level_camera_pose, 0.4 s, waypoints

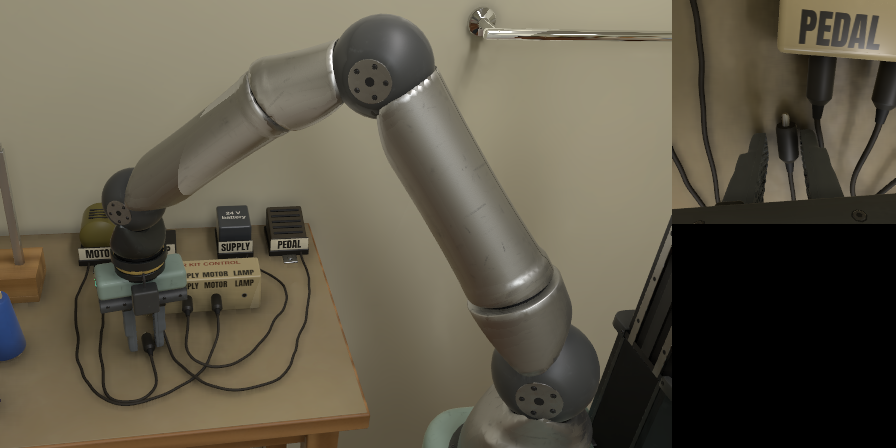R -210 683 762, 0 100 0, 93 0 36, 24. Camera 701, 4 53 85, 100 -8 0
R447671441500600500593500536024

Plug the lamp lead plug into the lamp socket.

R448672440500600500593500536000
